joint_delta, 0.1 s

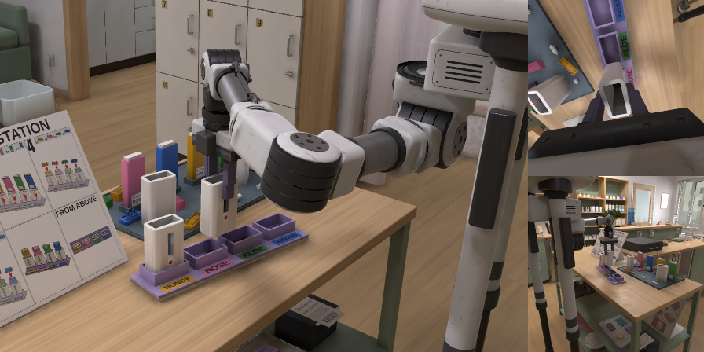R joints -80 94 78 131 -101 -96 61, 585 90 151, 0 0 -100, -92 38 0, 37. Torso joints 667. Base. Camera 18 1185 702, 37 -84 -39, -91 -42 5

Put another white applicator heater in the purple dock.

R498499500497501499505490 B500500500
